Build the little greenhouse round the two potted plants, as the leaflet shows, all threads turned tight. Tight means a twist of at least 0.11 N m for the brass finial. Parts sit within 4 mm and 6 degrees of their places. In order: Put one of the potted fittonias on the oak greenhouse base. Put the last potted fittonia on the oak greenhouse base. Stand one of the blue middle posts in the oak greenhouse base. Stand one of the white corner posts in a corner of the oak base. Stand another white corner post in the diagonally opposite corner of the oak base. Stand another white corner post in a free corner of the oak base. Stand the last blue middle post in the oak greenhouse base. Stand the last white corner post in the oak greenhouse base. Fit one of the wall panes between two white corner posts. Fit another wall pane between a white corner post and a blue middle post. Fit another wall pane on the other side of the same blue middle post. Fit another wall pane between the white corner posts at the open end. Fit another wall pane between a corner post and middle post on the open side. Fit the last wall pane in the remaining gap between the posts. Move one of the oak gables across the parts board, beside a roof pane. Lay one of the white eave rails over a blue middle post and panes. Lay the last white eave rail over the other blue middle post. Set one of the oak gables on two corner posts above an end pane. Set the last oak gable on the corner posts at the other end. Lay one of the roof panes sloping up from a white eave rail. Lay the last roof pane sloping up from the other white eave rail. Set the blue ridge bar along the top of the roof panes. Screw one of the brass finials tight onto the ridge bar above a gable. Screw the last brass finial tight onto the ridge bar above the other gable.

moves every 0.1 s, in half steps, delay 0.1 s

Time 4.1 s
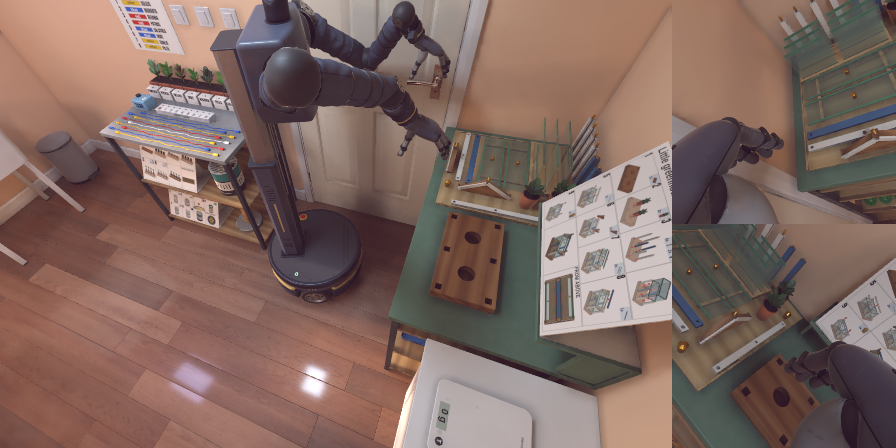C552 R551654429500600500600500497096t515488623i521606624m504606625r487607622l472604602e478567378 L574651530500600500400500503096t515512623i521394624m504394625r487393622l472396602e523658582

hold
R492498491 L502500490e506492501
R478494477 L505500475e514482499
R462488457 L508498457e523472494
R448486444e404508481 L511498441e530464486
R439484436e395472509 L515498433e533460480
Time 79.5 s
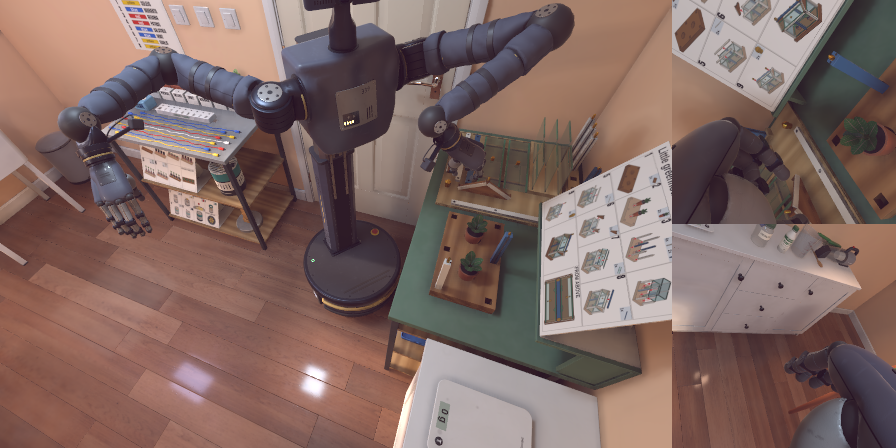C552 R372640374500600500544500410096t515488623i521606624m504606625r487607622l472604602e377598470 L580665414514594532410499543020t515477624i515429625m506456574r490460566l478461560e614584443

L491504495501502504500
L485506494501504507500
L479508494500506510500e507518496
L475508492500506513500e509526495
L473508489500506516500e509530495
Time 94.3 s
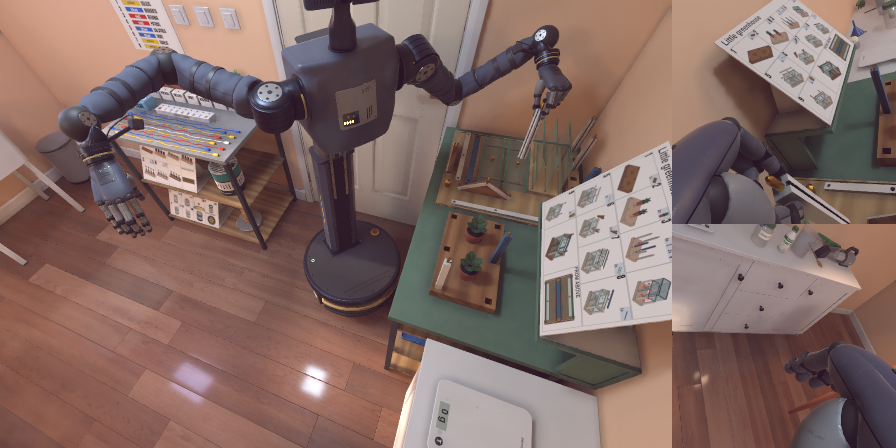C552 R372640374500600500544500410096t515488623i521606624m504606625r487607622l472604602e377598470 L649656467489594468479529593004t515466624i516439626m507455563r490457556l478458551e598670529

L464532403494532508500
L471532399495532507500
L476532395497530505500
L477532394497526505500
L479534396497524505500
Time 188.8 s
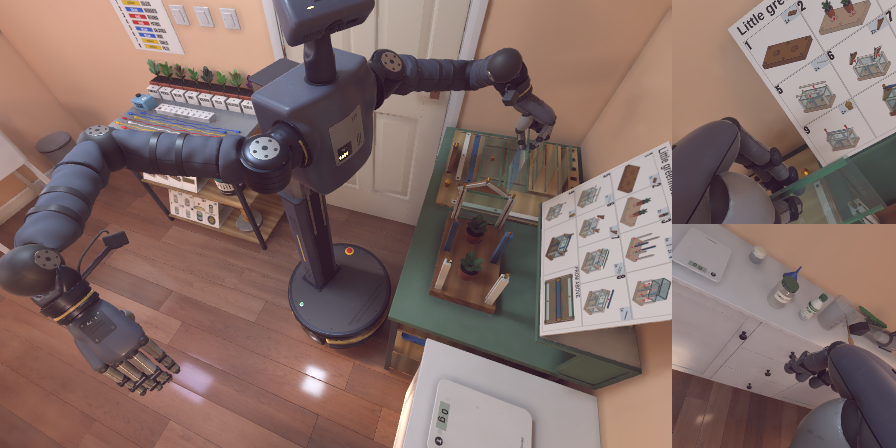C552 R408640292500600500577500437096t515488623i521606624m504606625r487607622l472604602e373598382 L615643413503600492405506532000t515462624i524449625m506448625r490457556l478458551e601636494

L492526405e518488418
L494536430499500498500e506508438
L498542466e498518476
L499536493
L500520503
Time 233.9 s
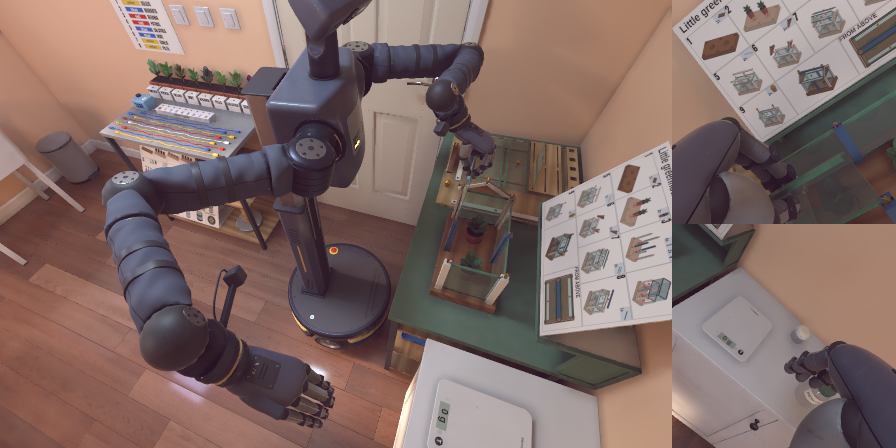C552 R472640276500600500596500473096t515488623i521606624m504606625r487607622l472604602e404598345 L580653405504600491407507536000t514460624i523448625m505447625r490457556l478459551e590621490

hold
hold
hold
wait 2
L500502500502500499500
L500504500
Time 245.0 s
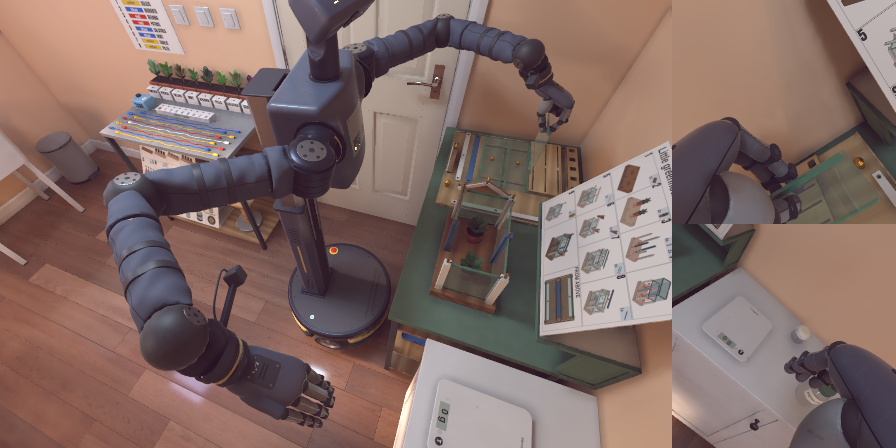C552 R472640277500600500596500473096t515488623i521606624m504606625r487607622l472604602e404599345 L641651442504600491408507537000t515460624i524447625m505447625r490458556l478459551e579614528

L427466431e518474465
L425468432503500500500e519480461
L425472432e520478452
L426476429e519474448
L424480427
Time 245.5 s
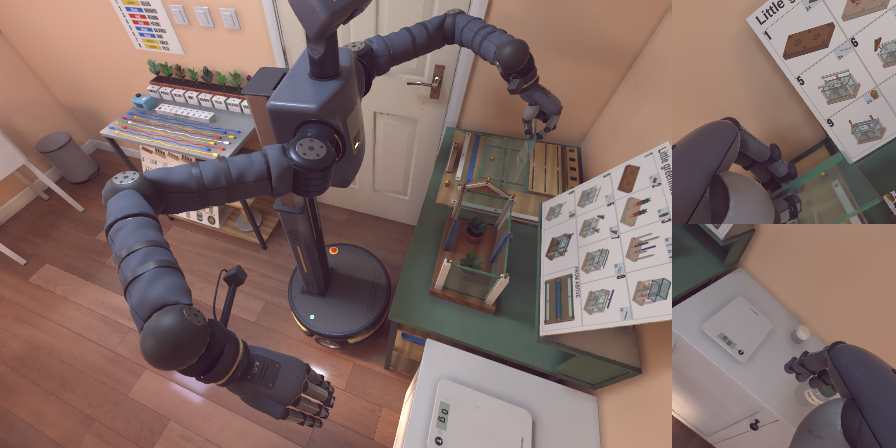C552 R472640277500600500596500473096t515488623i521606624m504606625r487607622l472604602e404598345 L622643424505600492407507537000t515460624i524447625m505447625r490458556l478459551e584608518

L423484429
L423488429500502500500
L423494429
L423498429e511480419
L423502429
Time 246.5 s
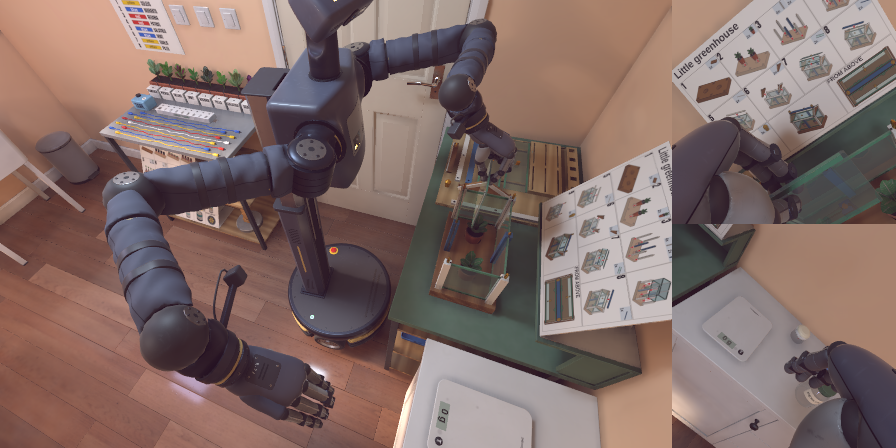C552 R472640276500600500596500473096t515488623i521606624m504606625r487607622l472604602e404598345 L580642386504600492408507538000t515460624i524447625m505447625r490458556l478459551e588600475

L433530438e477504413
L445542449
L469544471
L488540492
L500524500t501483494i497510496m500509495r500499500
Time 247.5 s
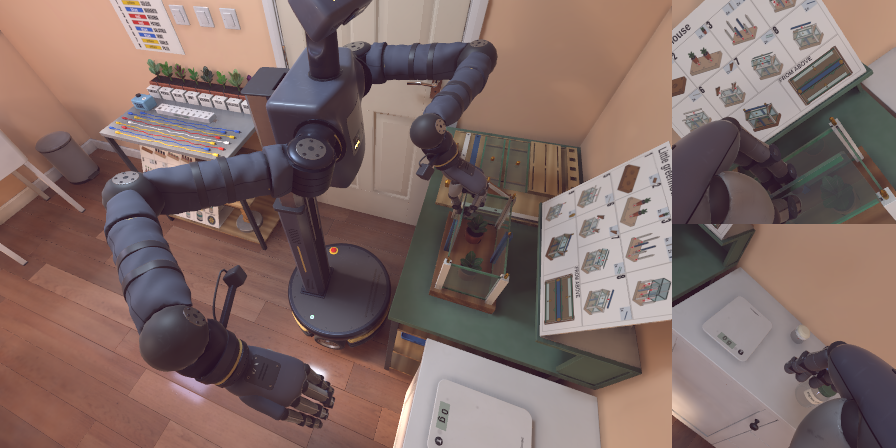C552 R472640276500600500596500473096t515488623i521606624m504606625r487607622l472604602e404598345 L566653373504600492408507538000t515460624i523448625m505447625r490457556l478459551e584604455

L503502500498498501500
L503502500
hold
L500500500
hold
hold
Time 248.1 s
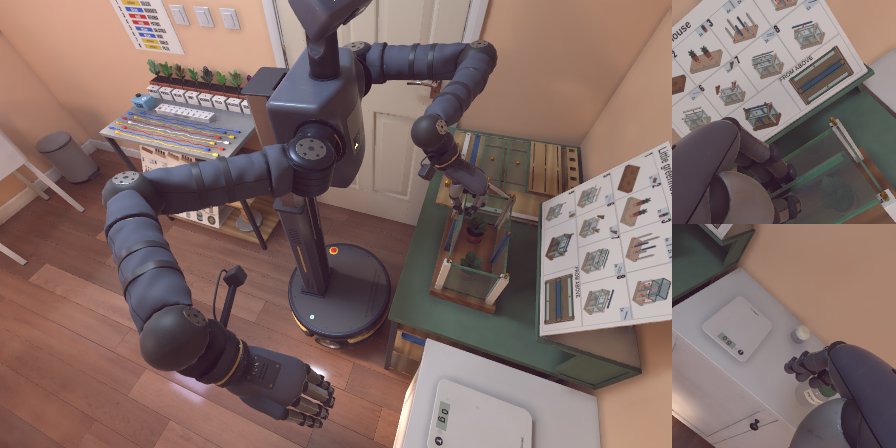C552 R472640276500600500596500473096t515488623i521606624m504606625r487607622l472604602e404598345 L566654372504600492407507537000t515460624i523448625m505447625r490457556l478459551e584605455

hold
L500502500
L500510500
L500516500
hold
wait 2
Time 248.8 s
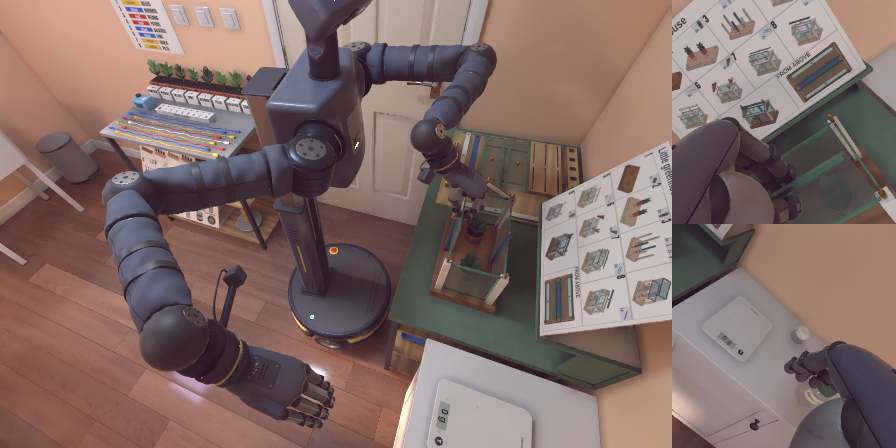C552 R472640276500600500596500473096t515488623i521606624m504606625r487607622l472604602e404598345 L566656372504600492407506537000t515460624i523448625m505447625r490457556l478459551e584606455

hold
L500514500
L501530502
L501546502
L500558500e502556496
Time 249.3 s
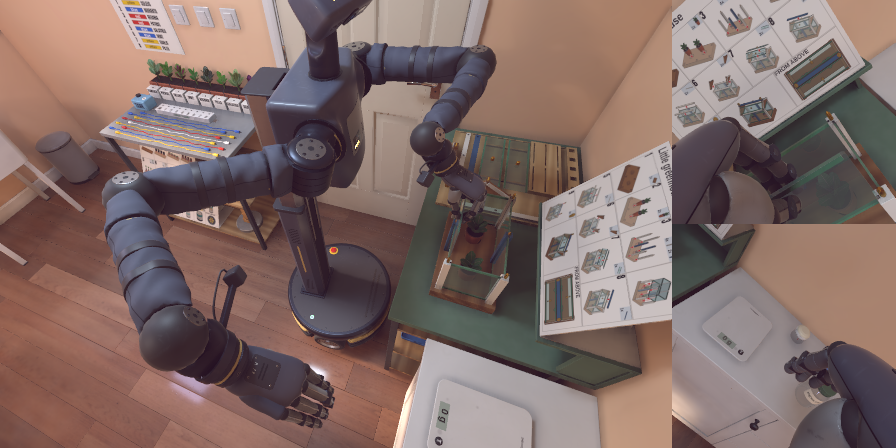C552 R472640276500600500596500473096t515488623i521606624m504606625r487607622l472604602e404598345 L566659372504600492407507537000t515460624i523448625m505447625r490457556l478459551e584608455

L500564500e500570497
L498568501e497580500
L500568500e494590505
L500566500e489590509
L500562503e486584511
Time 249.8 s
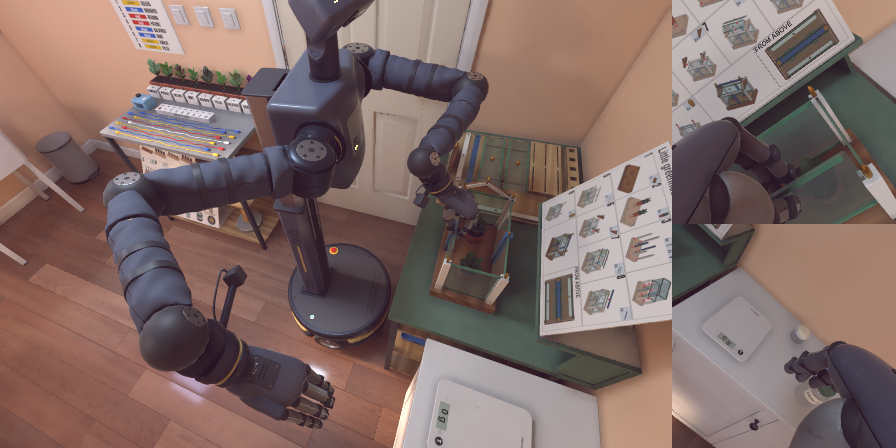C552 R472640276500600500596500473096t515488623i521606624m504606625r487607622l472604602e404598345 L566676372504600492407506537000t515460624i523448625m505447625r490457556l478459551e584627455

L498552501e485570510
L500540500e488550507
L500530500e491536508
hold
L500504500
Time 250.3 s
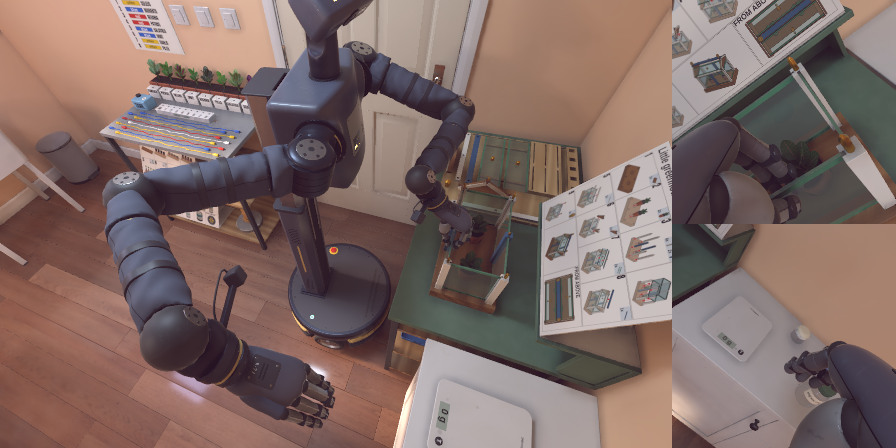C552 R472640276500600500596500473096t515488623i521606624m504606625r487607622l472604602e404598345 L566689372504600492407506537000t515460624i523448625m505447625r490457556l478459551e580643457

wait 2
Lt502487495i498507497m500507496
Lt500496499i499502499m500502499
Lt500501500i500499500m500499500
Lt500502500i500498500m500498500
Lt500503500i500497500m500497500
Lt500504500i500496500m500496500
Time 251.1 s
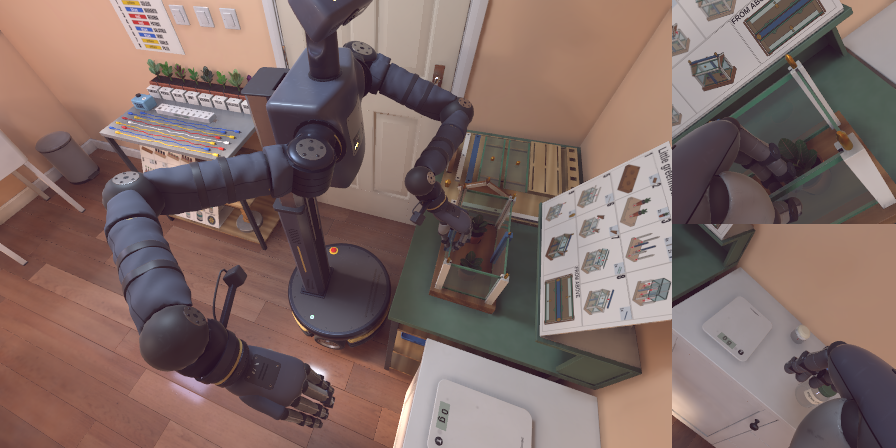C552 R472640276500600500596500473096t515488623i521606624m504606625r487607622l472604602e404598345 L566690372504600492407507537002t514462624i523446625m505445625r490457556l478459551e580644457

Lt500509500i500491500m500491500r500502503l500500503
Lt501507500r500501503l500501503
Li501494500m501494500r500502507l501502506
Lr500500504l500501504
L501496502r500500504l500500503
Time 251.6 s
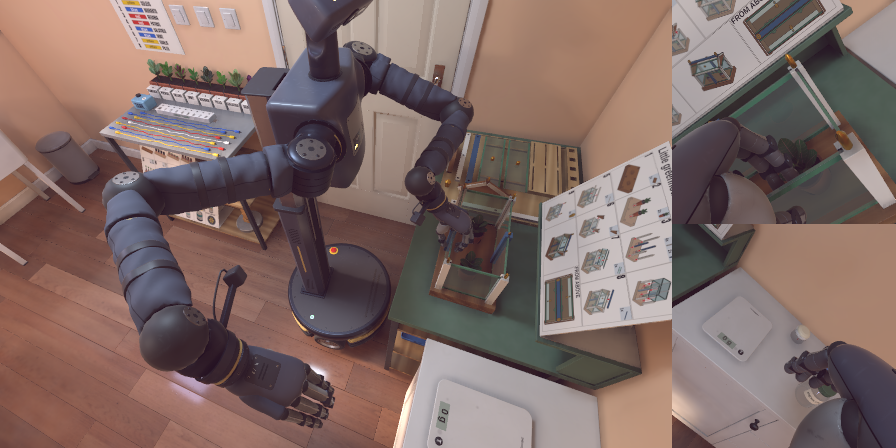C552 R472640276500600500596500473096t515488623i521606624m504606625r487607622l472604602e404598345 L566690372504600492407507537020t515471624i524436625m506436625r490459561l478460556e580644457

L501480502r500500502l500500502
L501460502t500504500i500496500m500496500r500500502
L500436503t500508500i500492500m500492500
L504418507r500501501l501500501e516444497
L515414524r500501501e525420511
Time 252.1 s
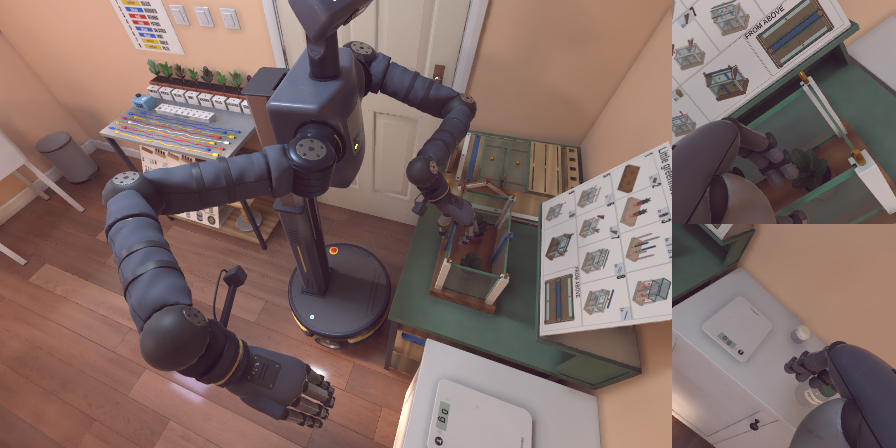C552 R472640276500600500596500473096t515488623i521606624m504606625r487607622l472604602e404598345 L567680373504600492407507537031t515476624i524430625m506430625r490459565l478461558e581641457

L526420544503500500500e529434538
L539446566r500500501e528466568
L549474581e524486589
L553500589501500502500e519496601
L553514589
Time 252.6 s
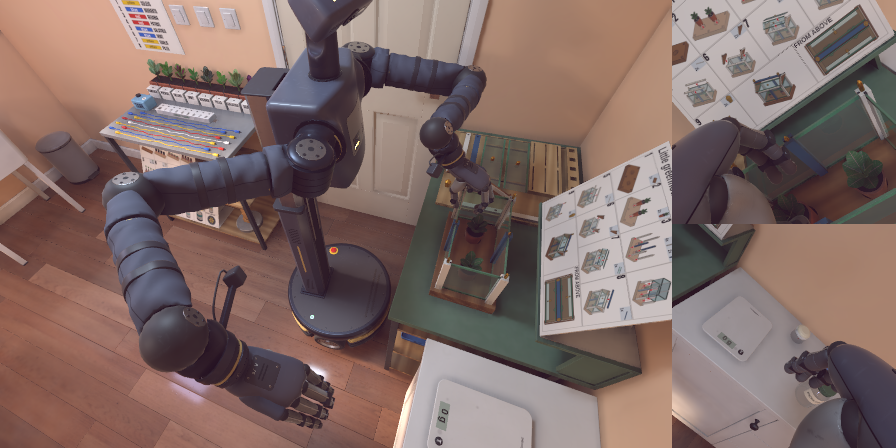C552 R472640276500600500596500473096t515488623i521606624m504606625r487607622l472604602e404598345 L576665388504600493407506537036t515479624i524428625m506428625r490460566l479460559e588628470

L551522590504500502500
L550522589
L548522590
L547524591501500502500
L542524595
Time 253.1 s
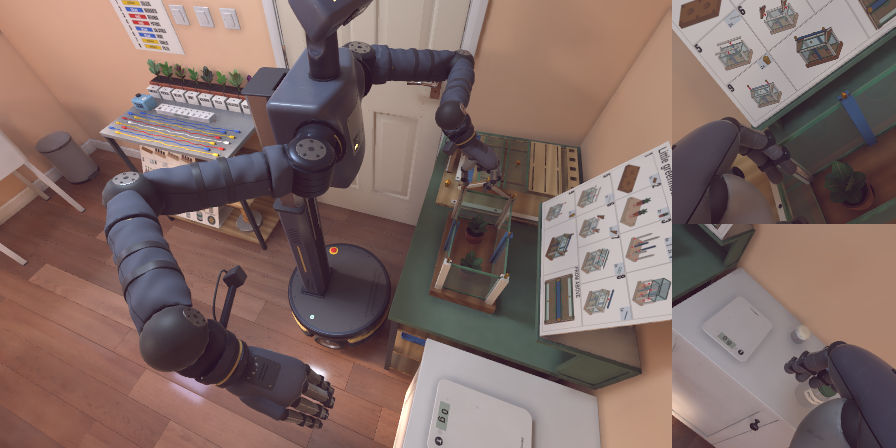C552 R472640276500600500596500473096t515488623i521606624m504606625r487607622l472604602e404598345 L590671412503600494407505538036t515479624i524428625m506428625r490460566l479460559e588630499

L538522596503500500500
L533522597503500500500
L529522595
L526524598501500502500
L522522599503500500500
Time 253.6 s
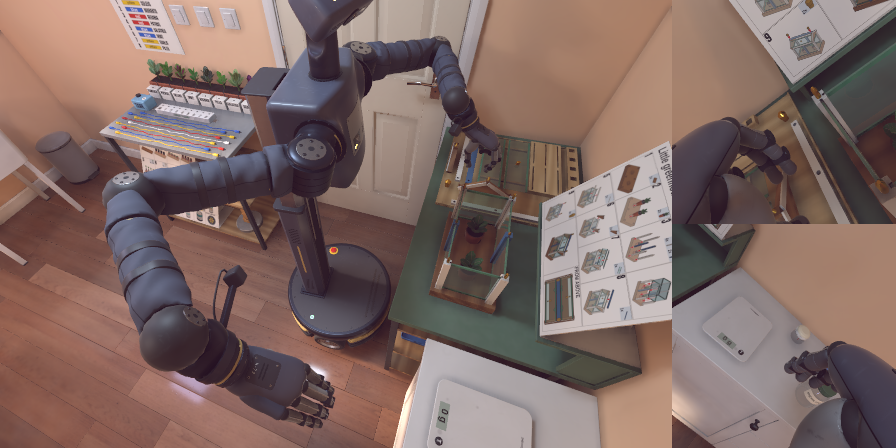C552 R472640276500600500596500473096t515488623i521606624m504606625r487607622l472604602e404598345 L599677438502600496407503538036t515479624i524428625m506428625r490460566l479460559e577631528

L516522601503500500500
L512524602
L509524602501500502500
L506522601503500503500
L504522603
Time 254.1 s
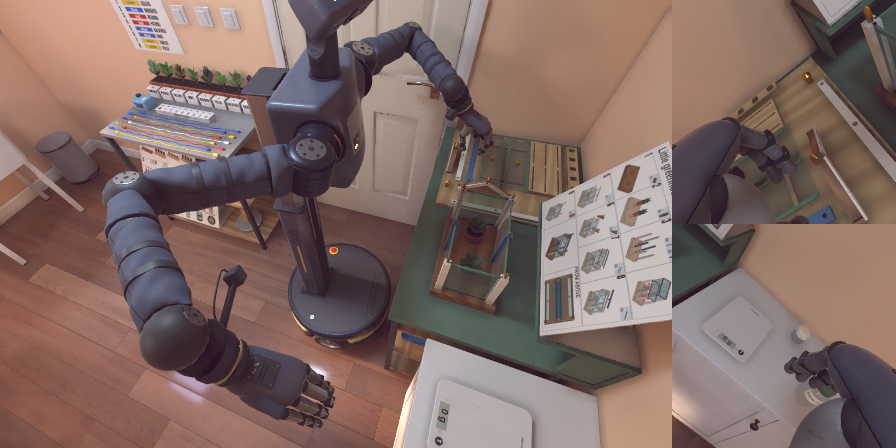C552 R472640277500600500596500473096t515488623i521606624m504606625r487607622l472604602e404598345 L603683466501600498408502538036t515479624i524428625m506428625r490460566l479460559e557627551

L503522601
L503526601503500500500
L502530600
L503538591
L503546578
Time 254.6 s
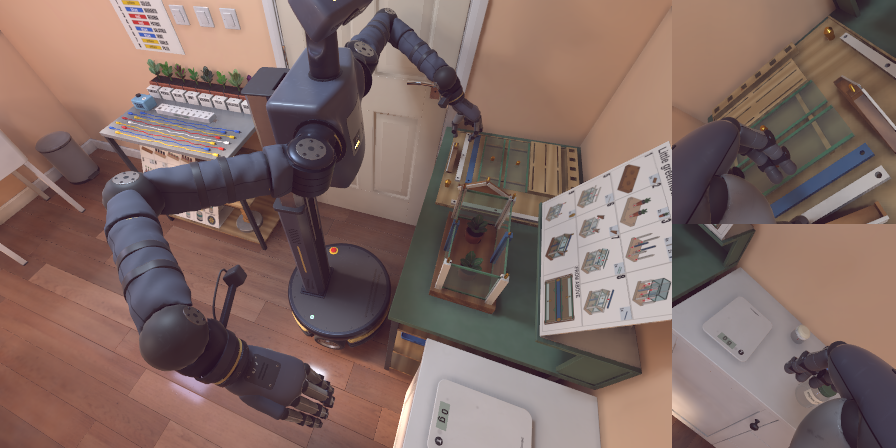C552 R472640277500600500596500473096t515488623i521606624m504606625r487607622l472604602e404598345 L604690493501600500408501538036t515479624i524428625m506428625r490460566l479460559e537619563

L501546548
L501540520
L500524503
L502508499
hold
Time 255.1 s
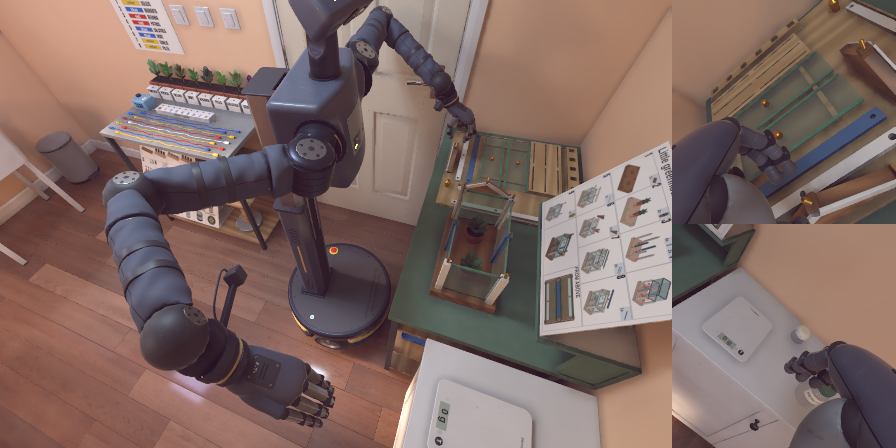C552 R472640277500600500596500473096t515488623i521606624m504606625r487607622l472604602e404598345 L604700502500600500408501538036t515479624i524428625m506428625r490460566l479460559e532617565

hold
L500512500501498502500
L500528500
L500540500
L500544500
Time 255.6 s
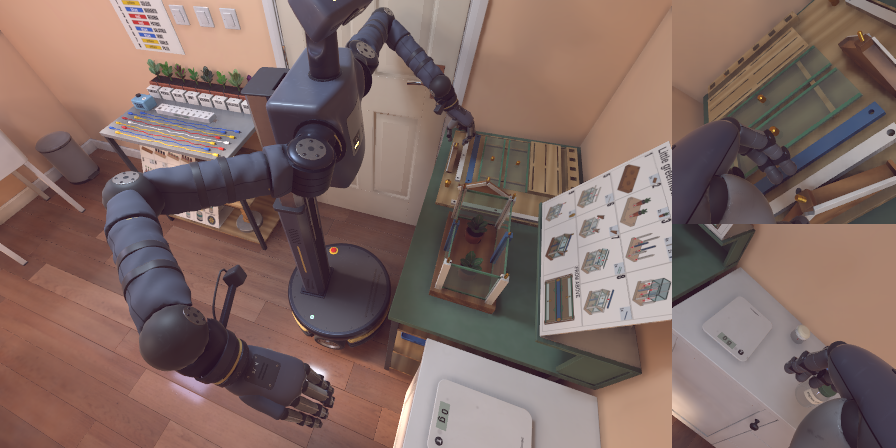C552 R472640276500600500596500473096t515488623i521606624m504606625r487607622l472604602e404598345 L604704502500600500407500537036t515479624i524428625m506428625r490460566l479460559e534618564

L500544500
L499542498
L500536500
L500528500
L500516500
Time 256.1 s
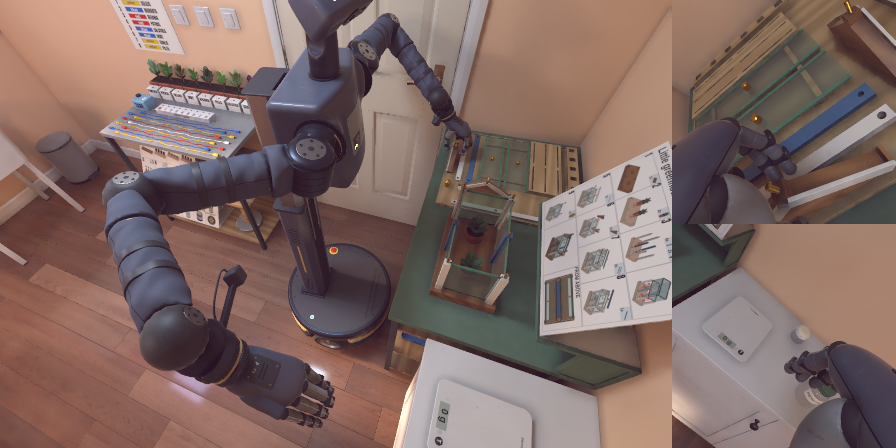C552 R472640277500600500596500473096t515488623i521606624m504606625r487607622l472604602e404598345 L604715501500600500407500537036t515479624i524428625m506428625r490460566l479460559e538622563

hold
hold
Lt500496500i500504500m500504500
L500500500t500495500i500505500m500505500
Lm500505500
Lt500496500i500505500m500505500
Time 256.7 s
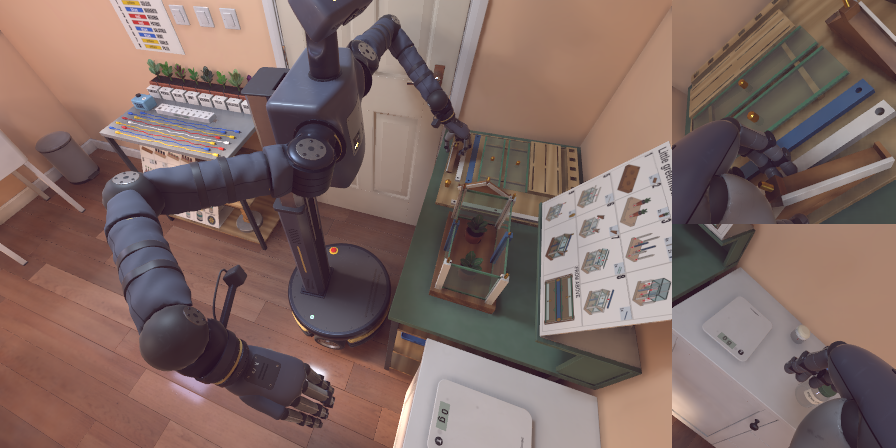C552 R472640276500600500596500473096t515488623i521606624m504606625r487607622l472604602e404598345 L604716501500600500407500537030t515476624i524431625m506431625r490460566l479460559e539623562

Lt500496500i500505500m500505500
Li500505500m500505500
Lt500496500i500505500m500505500
Lt500496500i500505500m500505500
Lt500496500i500505500m500505500
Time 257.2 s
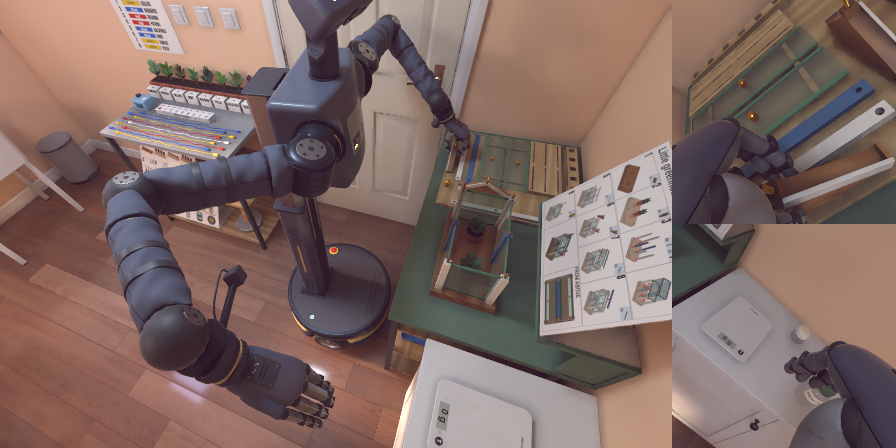C552 R472640276500600500596500473096t515488623i521606624m504606625r487607622l472604602e404598345 L604716501500600500407500537018t515471624i524438625m506438625r490460566l479460559e539623562

Lt500498499i499501499m500501499
Lt500492498i499503499m500503498r500500498l500500499
Lt501487496i498505498m499505497r500500497l500500497
L500498500t501486496i499507498m499507497
L500492500t501486496i499508498m499508497r500500497
